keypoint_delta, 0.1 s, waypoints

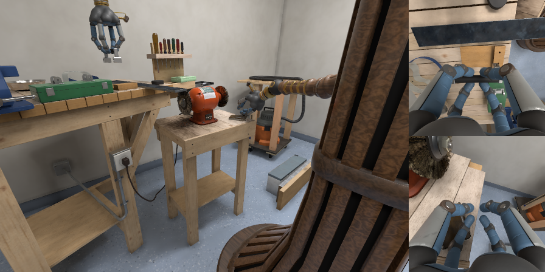R 247 319 1221, -51 58 64, 86 41 31, 26, tips 0 -23 178, 23 0 179, 0 22 179, -21 -1 178. L -456 -34 1009, 1 100 -1, 100 -1 5, 25, tips 0 23 177, 22 0 177, -1 -22 177, -22 -1 177. Base. Camera 1123, 0 39 92, 100 1 0

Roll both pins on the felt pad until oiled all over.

R494502484497498498505502501t500500500i499500500m500500500r495502502 L498500500488499499516499500t499493496i493493496m507506497r508507496 B500500500
